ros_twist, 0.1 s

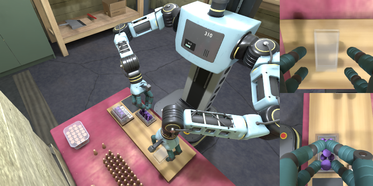R 439 2 104, 0 50 -86, 100 0 0, 0, tips 19 -8 130, 19 6 130, -19 14 131, -19 -15 131. L 507 202 73, 0 0 -100, -1 -100 0, 60, tips 19 38 131, 19 -38 131, -19 -38 131, -19 38 131. Base. Camera 760 349 710, -43 -52 -73, -78 63 0

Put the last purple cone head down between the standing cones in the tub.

right_twist: {linear: {x: 0.006, y: -0.003, z: -0.054}, angular: {x: 0.00, y: 0.00, z: 0.00}}
right_gripper: {position: 0.000}
right_thumb: {thumb_x: 0.000, thumb_y: 0.000, thumb_z: 0.000}
right_index: {index_x: 0.000, index_y: 0.000, index_z: 0.000}
right_middle: {middle_x: 0.000, middle_y: 0.000, middle_z: 0.000}
right_ring: {ring_x: 0.000, ring_y: 0.000, ring_z: 0.000}
left_twist: {linear: {x: 0.001, y: -0.002, z: -0.074}, angular: {x: 0.00, y: 0.00, z: 0.00}}
left_gripper: {position: 0.060}
left_thumb: {thumb_x: 0.000, thumb_y: 0.000, thumb_z: 0.000}
left_index: {index_x: 0.000, index_y: 0.000, index_z: 0.000}
left_middle: {middle_x: 0.000, middle_y: 0.000, middle_z: 0.000}
left_ring: {ring_x: 0.000, ring_y: 0.000, ring_z: 0.000}
cmd_vel: {linear: {x: 0.000, y: 0.000}, angular: {z: 0.00}}
